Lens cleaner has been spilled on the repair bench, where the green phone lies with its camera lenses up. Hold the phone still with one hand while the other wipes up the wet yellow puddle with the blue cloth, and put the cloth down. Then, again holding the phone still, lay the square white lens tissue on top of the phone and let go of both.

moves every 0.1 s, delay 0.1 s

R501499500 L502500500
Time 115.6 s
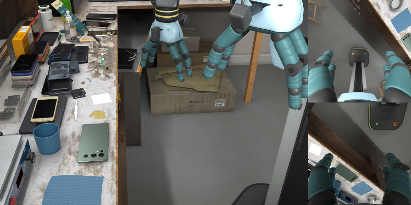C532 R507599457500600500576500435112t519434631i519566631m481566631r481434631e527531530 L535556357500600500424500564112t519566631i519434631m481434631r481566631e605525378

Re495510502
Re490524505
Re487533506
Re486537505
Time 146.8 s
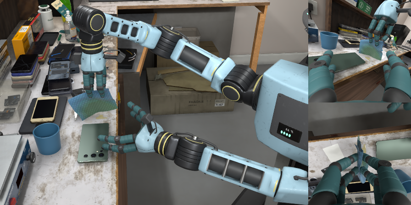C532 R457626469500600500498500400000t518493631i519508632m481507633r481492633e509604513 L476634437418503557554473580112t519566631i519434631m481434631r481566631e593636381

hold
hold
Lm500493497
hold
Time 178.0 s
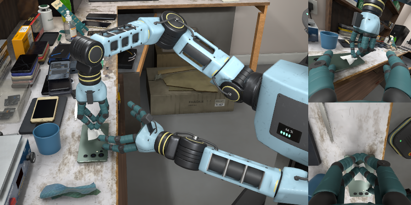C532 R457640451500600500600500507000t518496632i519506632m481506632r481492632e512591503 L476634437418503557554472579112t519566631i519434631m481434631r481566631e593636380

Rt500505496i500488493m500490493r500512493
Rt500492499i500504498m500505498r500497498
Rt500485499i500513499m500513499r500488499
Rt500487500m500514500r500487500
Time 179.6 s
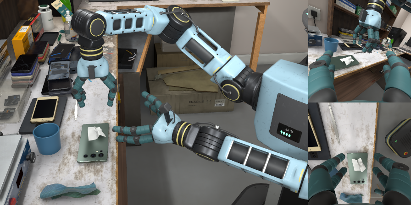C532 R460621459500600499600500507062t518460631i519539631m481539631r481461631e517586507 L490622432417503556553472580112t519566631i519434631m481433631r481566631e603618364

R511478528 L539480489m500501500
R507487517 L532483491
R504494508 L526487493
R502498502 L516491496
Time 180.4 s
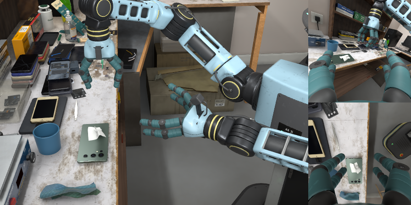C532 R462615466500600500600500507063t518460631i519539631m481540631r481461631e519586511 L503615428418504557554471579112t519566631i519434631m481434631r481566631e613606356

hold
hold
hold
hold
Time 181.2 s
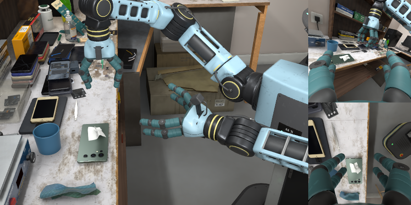C532 R462615466500600500600500507063t518460631i519539631m481540631r481461631e519586511 L503614428418503557554471579112t519566631i519434631m481434631r481566631e613606356

hold
hold
hold
hold
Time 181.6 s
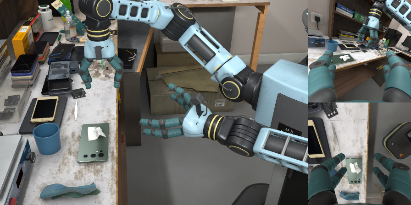C532 R462615466500600500600500507063t518460631i519539631m481540631r481461631e519586511 L503614428418504557554471579112t519566631i519434631m481434631r481566631e613606356

done
